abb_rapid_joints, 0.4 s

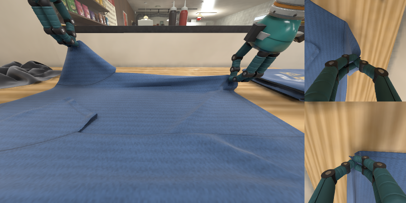R joints 99 87 -78 128 70 -68 -110, 497 -257 857, 38 0 -92, -92 -1 -38, 0, tips 0 -9 145, 12 4 145, -12 4 145. L joints 129 82 -97 114 -92 69 61, 549 246 952, 36 0 -93, 93 1 36, 0, tips 0 6 145, 12 -4 146, -12 -4 146. Torso joints 396. Base. Head 0 30. Camera 188 0 947, 87 0 -50, 0 -100 0
T_ROB_R: MoveAbsJ [98.6,86.6,-77.9,127.7,69.7,-68.3,-109.8], vmax, fine, tool0;
T_ROB_R: g_MoveTo 0.0;
T_ROB_R: Set_thumb [0.0,-8.9,145.5];
T_ROB_R: Set_index [11.5,4.1,145.4];
T_ROB_R: Set_middle [-11.5,3.9,145.5];
T_ROB_L: MoveAbsJ [128.9,82.5,-97.3,114.2,-91.7,69.0,61.1], vmax, fine, tool0;
T_ROB_L: g_MoveTo 0.0;
T_ROB_L: Set_thumb [0.0,6.1,144.7];
T_ROB_L: Set_index [11.5,-3.8,146.0];
T_ROB_L: Set_middle [-11.5,-4.0,146.1];
Set_torso [396.5];
Set_base [0.0,0.0,0.0];
Set_head [-0.1,29.9];

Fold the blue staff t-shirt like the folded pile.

T_ROB_R: MoveAbsJ [96.8,88.8,-77.9,132.9,62.3,-67.0,-104.5], vmax, fine, tool0;
T_ROB_R: Set_thumb [0.0,24.1,123.4];
T_ROB_R: Set_index [11.5,-20.5,131.0];
T_ROB_R: Set_middle [-11.5,-20.0,131.8];
T_ROB_L: MoveAbsJ [130.9,88.8,-96.5,126.2,-96.8,69.7,68.6], vmax, fine, tool0;
T_ROB_L: g_MoveTo 0.6;
T_ROB_L: Set_thumb [0.0,-25.0,122.9];
T_ROB_L: Set_index [11.5,21.4,130.6];
T_ROB_L: Set_middle [-11.5,21.1,130.9];
Set_torso [397.3];
Set_head [-0.2,29.9];
